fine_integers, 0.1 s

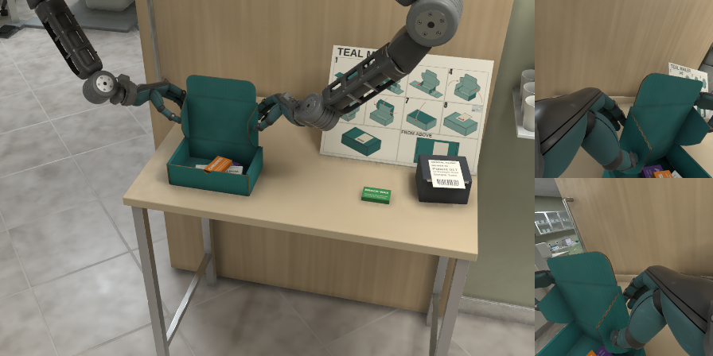R 123 -53 952, -18 75 -64, 93 33 13, 43, tips 14 19 124, 21 77 125, 4 78 125, -13 78 122. L 90 145 950, 7 -78 -62, -99 1 -12, 44, tips 14 -18 124, 21 -77 125, 4 -78 125, -13 -78 121. Base. Camera -1166 -656 1807, 74 33 -59, 40 -92 -1
12303,-5272,95226,-13183,-19907,-7661,4326,1444,1898,12419,2089,7673,12539,363,7774,12540,-1254,7754,12188,9000,14485,95026,16615,-17723,9196,4376,1445,-1844,12438,2090,-7657,12528,369,-7784,12537,-1290,-7756,12138,0,0,0

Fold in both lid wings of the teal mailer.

11972,-4105,95231,-13197,-19898,-7671,1490,1639,3977,11905,2089,6460,12331,462,7013,12332,-1254,7423,12188,9056,13216,95095,16610,-17720,9203,1416,1647,-4026,11924,2090,-6436,12319,369,-7023,12328,-1290,-7319,12138,-2,8,0
